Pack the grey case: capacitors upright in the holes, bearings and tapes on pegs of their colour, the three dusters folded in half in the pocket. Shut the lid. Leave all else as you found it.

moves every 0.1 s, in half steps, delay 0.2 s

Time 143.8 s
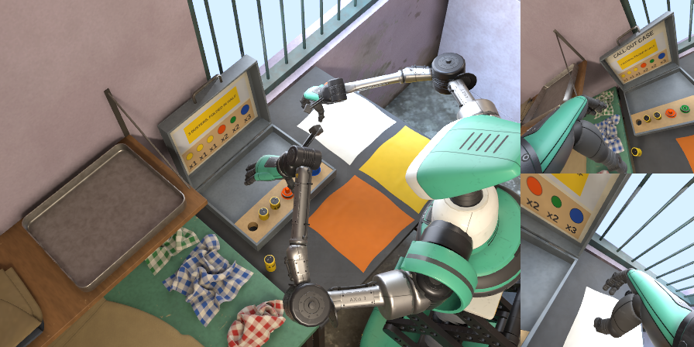C556 R508905588500600499443500582052t515513625i524580626m506580625r490540566l479539560e608844563 L477835470500600499588499452096t515512623i521394624m504394625r487393622l472396602e495821380

R529508582501506501500
R527508578503506500500
R525510575503506500500
R522510569501506501500
R520512563500506500500
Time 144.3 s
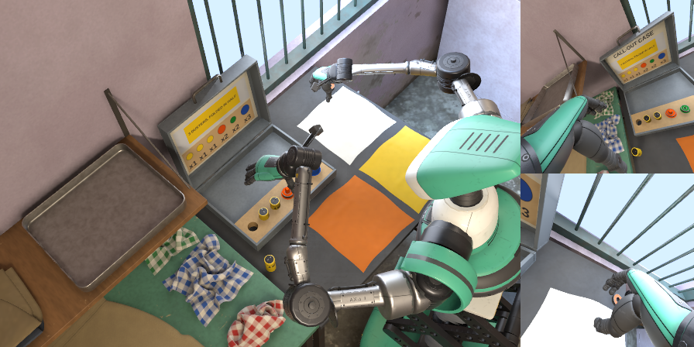C556 R516907610500600500447500585052t515513625i524580626m506580625r490540566l479539560e609845563 L477835470500600499588499452096t515512623i521394624m504394625r487393622l472396602e495821380

R518512559
R516512553501504501500
R516514548501504501500
R514522542
R508530536503502500500
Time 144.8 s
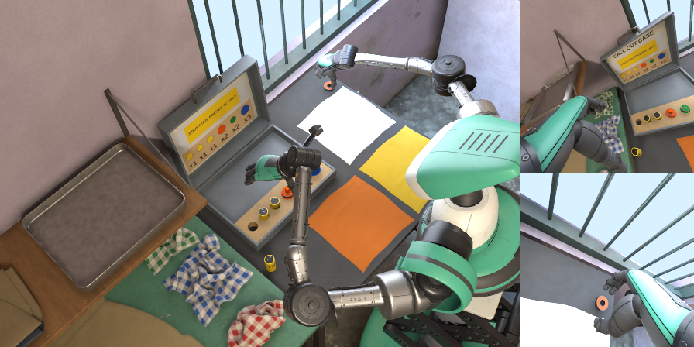C556 R521911626500600499451500587052t515513625i524580626m506580625r490540566l479539560e605847562 L477835470500600499588499452096t515512623i521394624m504394625r487393622l472396602e495821380

R507538531
R506540524
R504526513500500500500
R501508504
hold
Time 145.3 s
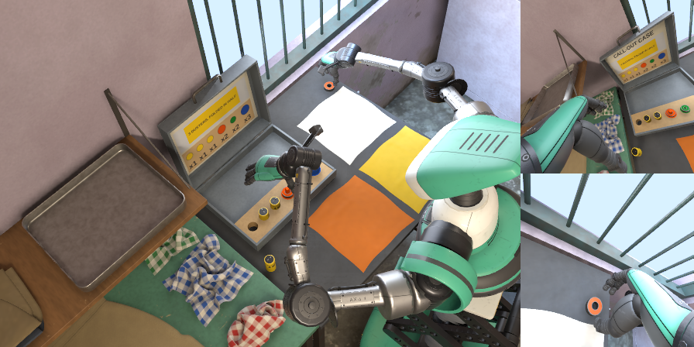C556 R524920635500600500452500588052t515513625i524580626m506580625r490540566l479539560e598851560 L477835470500600499588499452096t515512623i521394624m504394625r487393622l472396602e495821380

hold
R497508500
R496518498
R496522498
R499520499
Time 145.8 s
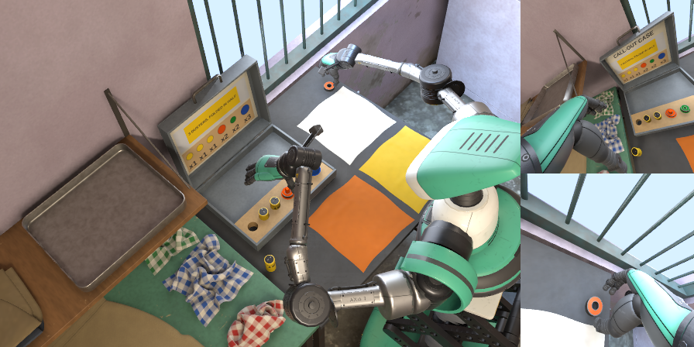C556 R523922635500600500452500588052t515513625i524580626m506580625r490540566l479539560e596852559 L477835470500600499588499452096t515512623i521394624m504394625r487393622l472396602e495821380

R499520499
R500518500
R500512500
hold
hold
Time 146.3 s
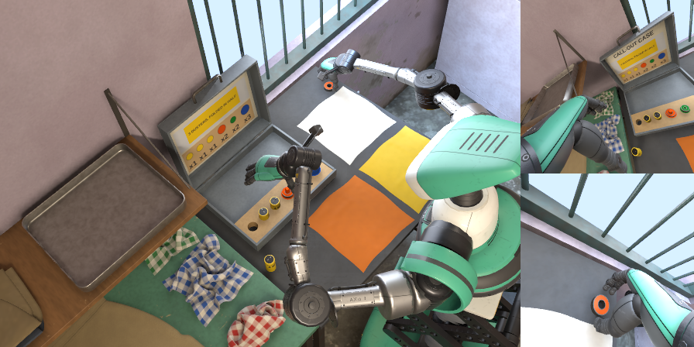C556 R523927635500600500452500588052t515513625i524580626m506580625r490540566l479539560e593855557 L477835470500600499588499452096t515512623i521394624m504394625r487393622l472396602e495821380

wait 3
R500500500
R500504500
R500506500
R500504500
R500504500
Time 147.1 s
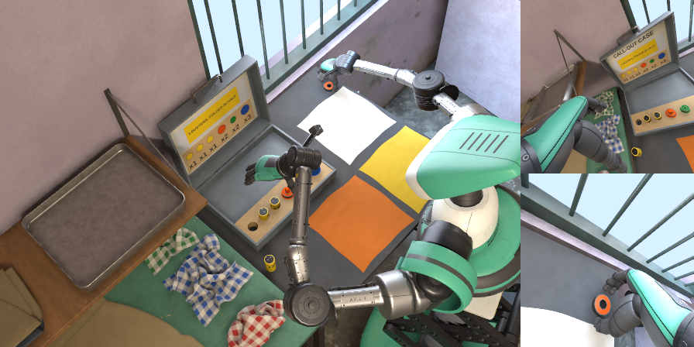C556 R523928635500600500452500588052t515513625i524580626m506580625r490540566l479539560e593855557 L477835470500600499588499452096t515512623i521394624m504394625r487393622l472396602e495821380

R500504500
hold
hold
hold
Rt500506500i500494500m500495500
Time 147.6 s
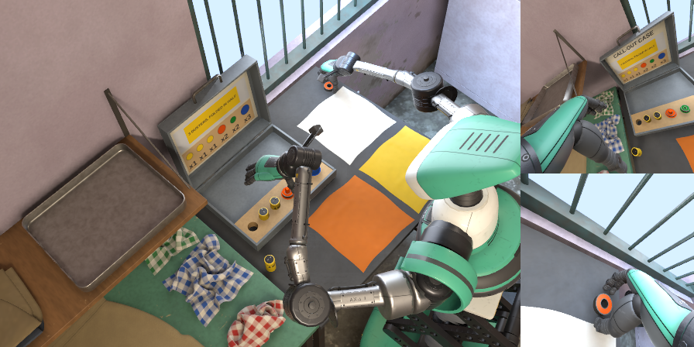C556 R523929635500600500452500588052t515513625i524580626m506580625r490540566l479539560e592856556 L477835470500600499588499452096t515512623i521394624m504394625r487393622l472396602e495821380

Rt500511500i500488500m500489500
Rt500512500i500488500m500488500
Rt500501500i499498500m500499500
Rt501504499i499499499m500500499r500500499l500500499
Rt501509498i499497499m500498499r500500497l500500497
Rt501512497i499494498m500496498l501500497
Rm500496499r500500497
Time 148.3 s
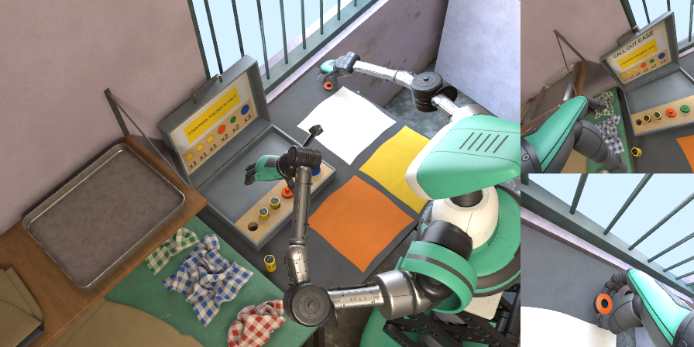C556 R523929635500600500452500588036t515521625i524572625m506572625r490540565l479539559e592856556 L477835470500600499588499452096t515512623i521394624m504394625r487393622l472396602e495821380

Rt500512498i499492499m500493499r500500497l501501497
hold
Rr500500497
Rm500494498r500501497l500500498
hold
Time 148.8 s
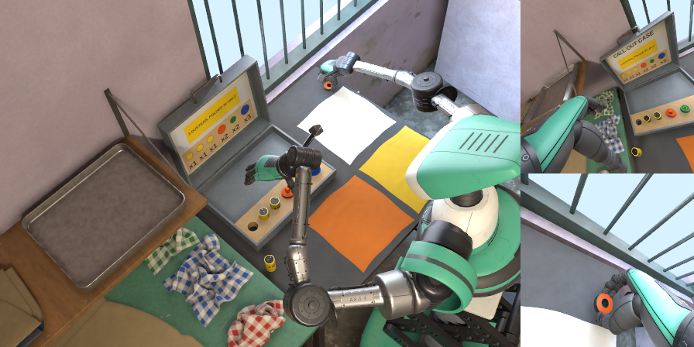C556 R523929635500600500452500588033t515523624i523570626m506571625r490540561l479540555e592856556 L477835470500600499588499452096t515512623i521394624m504394625r487393622l472396602e495821380

hold
Rt502513497r499501498l500501498
hold
hold
R501482499r500501499l500501499
R500464497
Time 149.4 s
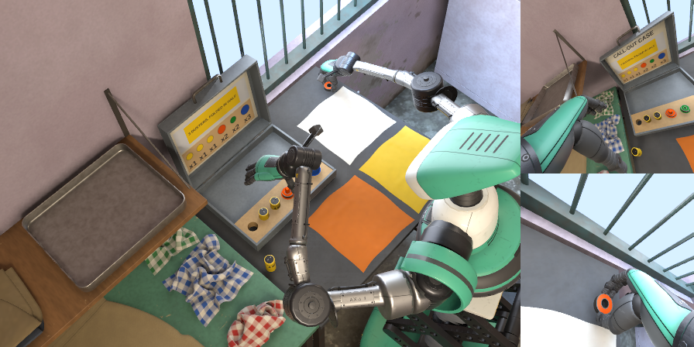C556 R523929635500600500452500588033t515522624i523570626m506571625r490542557l479541551e592856556 L477835470500600499588499452096t515512623i521394624m504394625r487393622l472396602e495821380

R502452493
R502450485
R501456477
R499468472
R497474467500496500500
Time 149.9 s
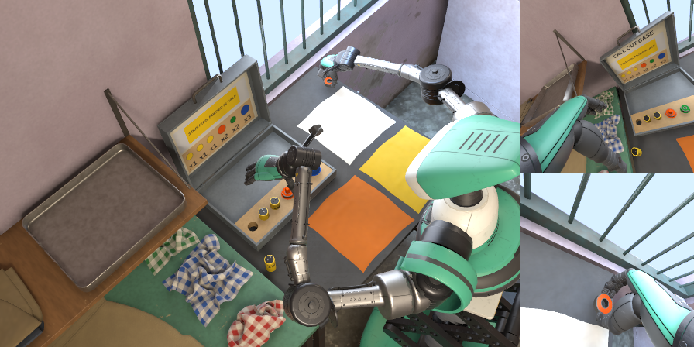C556 R523919633500600500452500588033t515523624i523570626m506571625r490542556l478542551e601850561 L477835470500600499588499452096t515512623i521394624m504394625r487393622l472396602e495821380

R493478463
R489480456499496499500
R484478450497496500500t500512497r500501500
R482480444499496501500
R478482437500494500500
